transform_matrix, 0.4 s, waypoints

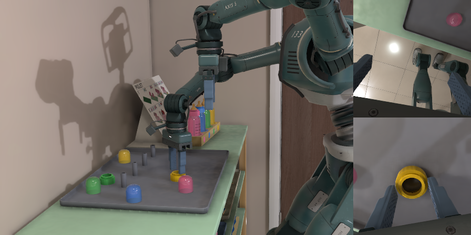R 486 42 43, 1 0 -100, 61 -80 0, 45. L 367 273 293, 0 0 -100, 0 -100 0, 110. Base. Camera 309 1414 468, 12 -97 -19, -99 -12 -3
right matrix: 0.796 0.605 0.008 0.486 0.605 -0.796 0.000 0.042 0.006 0.005 -1.000 0.043; gripper: 0.045
left matrix: 1.000 0.001 0.001 0.367 0.001 -1.000 0.000 0.273 0.001 0.000 -1.000 0.293; gripper: 0.110
base: 0.000 0.000 0.000

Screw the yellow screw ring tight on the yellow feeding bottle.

right matrix: 0.797 0.605 0.008 0.485 0.605 -0.797 0.000 0.041 0.007 0.005 -1.000 0.034
